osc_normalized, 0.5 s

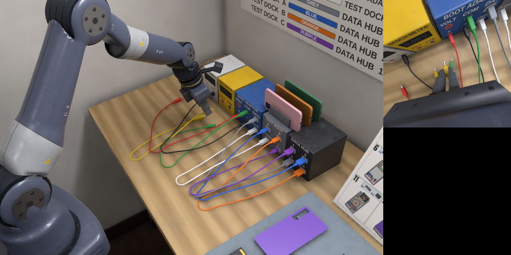R 636 -10 69, 26 -13 -96, -43 -90 1, 10. Camera -18 -600 771, 53 54 -66, 65 -75 -9

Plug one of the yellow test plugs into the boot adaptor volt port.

[0.199, -0.316, 0.045, 0.006, -0.010, 0.152, 1.00]
